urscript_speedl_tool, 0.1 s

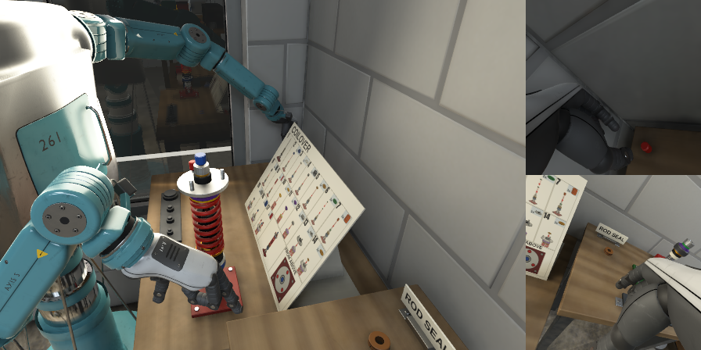R -95 409 328, 2 99 14, 99 0 -16, 72, tips 15 -12 123, 16 105 124, 6 44 74. L 99 547 1145, 9 99 -7, -57 0 -82, 16, tips 15 -25 124, 15 -69 126, 6 -44 74. Base. Camera 1329, 0 51 86, 100 0 0

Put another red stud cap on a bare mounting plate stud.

speedl(in_tool([0.000, 0.000, 0.000, 0.00, 0.00, 0.00]), a=5) # right
rq_move(65) # right
set_thumb([0.000, 0.000, 0.000]) # right
set_index([0.000, 0.000, 0.000]) # right
set_middle([0.000, 0.000, 0.000]) # right
speedl(in_tool([0.009, 0.002, 0.018, 0.00, 0.00, 0.00]), a=5) # left
rq_move(211) # left
set_thumb([0.000, 0.000, 0.000]) # left
set_index([0.000, 0.000, 0.000]) # left
set_middle([0.000, 0.000, 0.000]) # left
set_base([0.000, 0.000, 0.00])
